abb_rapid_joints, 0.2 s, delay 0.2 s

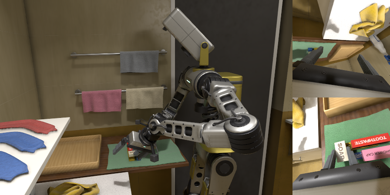R joints 23 15 -68 113 -6 -85 -119, 391 15 49, 63 14 -77, 17 -98 -3, 33. L joints 7 79 -29 132 50 -39 -16, 409 239 153, 61 -38 -70, 79 41 46, 110. Torso joints 487. Base. Camera 332 1020 571, -1 -97 -23, -100 1 -3
T_ROB_R: MoveAbsJ [23.5,15.1,-67.6,112.6,-6.1,-85.3,-118.9], vmax, fine, tool0;
T_ROB_R: g_MoveTo 33.3;
T_ROB_L: MoveAbsJ [7.5,79.0,-29.0,132.0,50.1,-38.8,-15.8], vmax, fine, tool0;
T_ROB_L: g_MoveTo 110.0;
Set_torso [487.4];
Set_base [0.0,0.0,0.0];

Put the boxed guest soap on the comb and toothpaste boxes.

T_ROB_R: MoveAbsJ [23.2,15.2,-67.8,112.0,-6.4,-84.6,-118.6], vmax, fine, tool0;
T_ROB_R: g_MoveTo 27.4;
